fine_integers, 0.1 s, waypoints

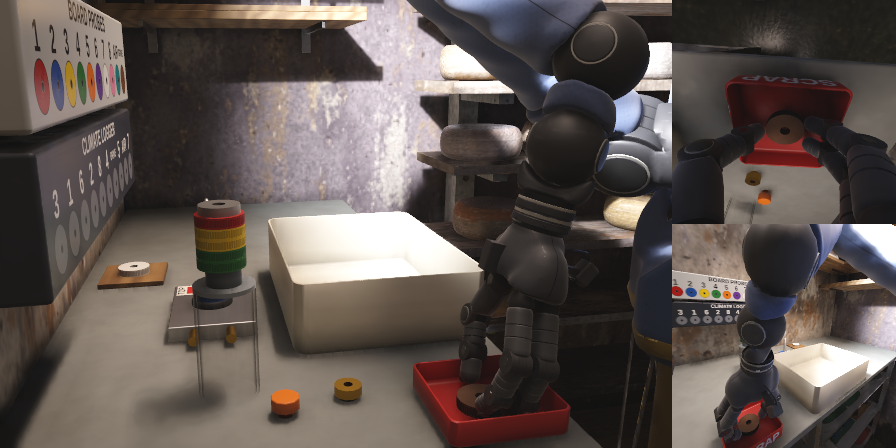R 563 -295 892, 19 -20 -96, 72 69 0, 51, tips 0 -37 177, 15 36 179, -15 36 178. Base. Camera 1162 -108 1222, -82 -52 -24, -53 85 -1
56270,-29467,89225,11358,26444,-1554,5059,0,-3701,17701,1517,3602,17864,-1517,3614,17819,0,0,0

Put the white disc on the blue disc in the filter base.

56249,-29450,89249,11420,26456,-1682,5502,0,-3934,17704,1517,3829,17861,-1517,3714,17819,-1,0,-2
